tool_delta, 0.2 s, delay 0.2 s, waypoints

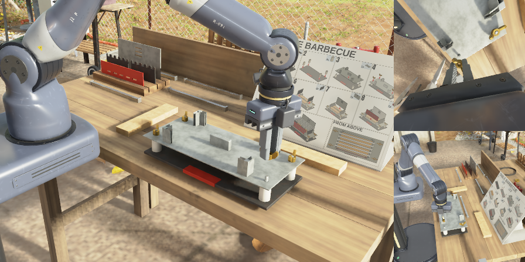R 163 442 784, 0 100 0, 84 0 54, 16. Base. Camera 582, 1 45 89, 100 -2 0

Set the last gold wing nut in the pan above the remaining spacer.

R495498523499499500484 B500501500
